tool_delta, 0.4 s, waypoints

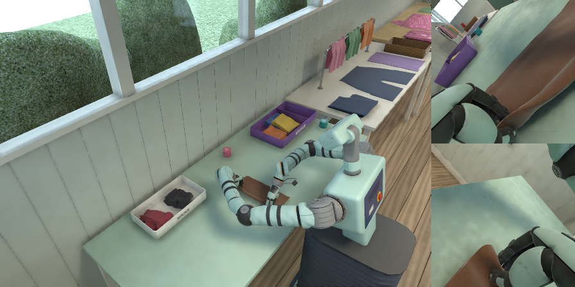R 231 1248 1130, -3 100 -4, -64 -5 -77, 3, tips 14 35 103, 17 49 105, 3 51 105. L 67 1248 1268, 3 100 4, -64 5 -77, 2, tips 13 -35 102, 18 -50 104, 3 -50 104. Base. Camera 1267, -3 59 80, 100 5 0

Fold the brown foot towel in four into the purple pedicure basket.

R500502501500500500497t500511496i500490496m500496498 L500502501500500500498t501491496i500507498m500502499 B500500500
